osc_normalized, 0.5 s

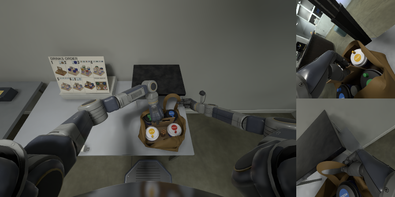R 550 -228 162, 21 88 -43, 75 -43 -51, 0, tips 17 43 125, 24 51 126, 6 47 125, -10 43 56, -22 42 51. L 397 -52 199, 3 -21 -98, 99 14 0, 0, tips 16 -39 124, 27 -51 126, 6 -53 126, -10 -43 56, -22 -42 51. Base. Head 0 56. Camera 106 -2 881, 56 0 -83, 0 -100 0

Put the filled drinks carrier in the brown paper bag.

[-0.003, -0.001, 0.078, 0.000, 0.000, 0.000, 0.99, 0.000, 0.000, 0.000, 0.000, 0.000, 0.000, 0.000, 0.000, 0.000, 0.000, 0.000, 0.000, 0.000, 0.000, 0.000, 0.000, 0.000, 0.000, 0.000, 0.000, 0.000, 1.00, 0.000, 0.000, 0.000, 0.007, -0.016, 0.005, 0.000, 0.000, 0.000, 0.000, 0.000, 0.000, 0.000, 0.000, 0.000, 0.000, 0.000, 0.000, 0.000, 0.000]
